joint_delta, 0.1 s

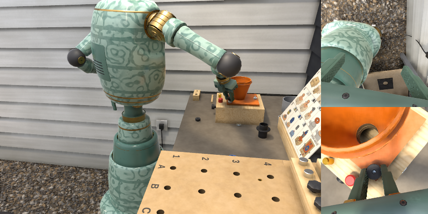R joints 46 60 -74 118 55 -73 -101, 433 -260 847, 43 7 -90, 14 -99 -1, 25. L joints -57 -10 16 129 39 -77 113, 44 267 728, 6 -10 -99, 91 40 1, 110. Torso joints 364. Base. Camera -576 -1261 1395, 47 79 -39, 85 -52 -4

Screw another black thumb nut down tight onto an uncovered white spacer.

R492483508501494450598510 L500499500500499500500500
